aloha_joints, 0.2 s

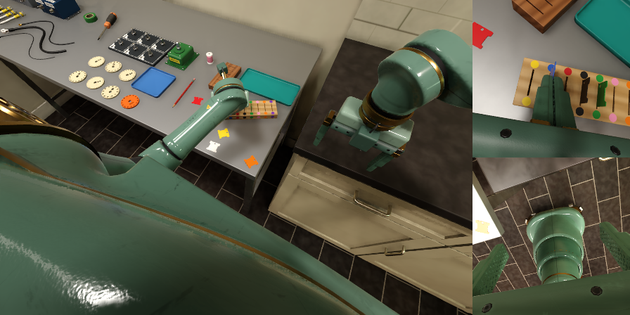R joints 101 19 -107 104 -112 89 -123, 405 -47 219, 0 0 -100, 0 -100 0, 110. L joints 14 16 -14 100 16 -95 78, 512 325 72, 54 38 -76, 57 -82 -1, 0. Torso joints 437. Camera 91 35 606, 40 25 -88, 53 -85 0
[0.244, 0.276, -0.244, 1.743, 0.275, -1.664, 1.362, 0.00, 1.770, 0.340, -1.868, 1.817, -1.949, 1.546, -2.150, 1.00, 0.437]

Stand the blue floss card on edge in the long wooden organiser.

[0.235, 0.282, -0.252, 1.734, 0.258, -1.631, 1.368, 0.00, 1.770, 0.340, -1.868, 1.816, -1.949, 1.546, -2.150, 1.00, 0.437]
